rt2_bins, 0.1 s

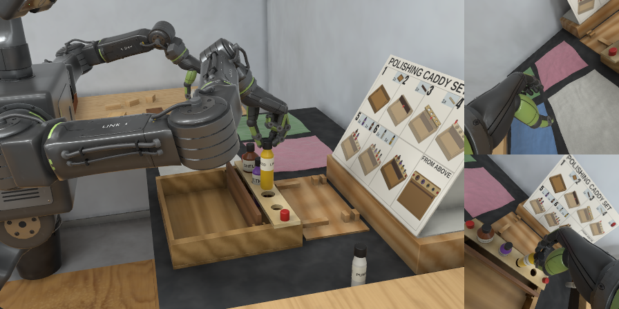R 515 -27 204, 0 0 -100, 99 15 0, 13, tips 15 32 124, 24 59 125, 6 61 125, -10 43 56, -22 42 51. L 440 407 189, -1 0 -100, -100 0 1, 65, tips 15 -7 124, 21 -87 125, 4 -87 125, -13 -87 122, -28 -90 109. Base. Camera 244 -988 591, 18 91 -39, 98 -21 -5

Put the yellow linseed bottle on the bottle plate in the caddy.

0 128 129 126 128 128 128 255 128 126 129 128 130 129 129 129 129 128 128 128 128 128 128 128 128 128 128 128 128 82 128 128 128 128 128 128 128 128 128 128 128 128 128 128 128 128 128 128
